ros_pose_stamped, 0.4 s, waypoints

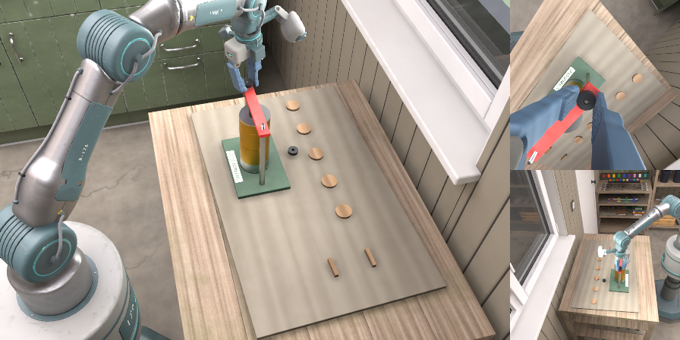R 475 515 254, 6 4 -100, 80 60 7, 27. Base. Camera 439 -571 1182, 3 64 -77, 100 -4 0
pose: {position: {x: 0.4750, y: 0.5148, z: 0.2541}, orientation: {x: 0.448, y: 0.893, z: 0.033, w: 0.016}}
gripper: {position: 0.0270}
base: {forward: 0.0000, left: 0.0000, turn_left: 0.000}

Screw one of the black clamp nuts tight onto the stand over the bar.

pose: {position: {x: 0.4759, y: 0.5031, z: 0.2555}, orientation: {x: 0.773, y: 0.634, z: 0.023, w: 0.027}}
gripper: {position: 0.0140}
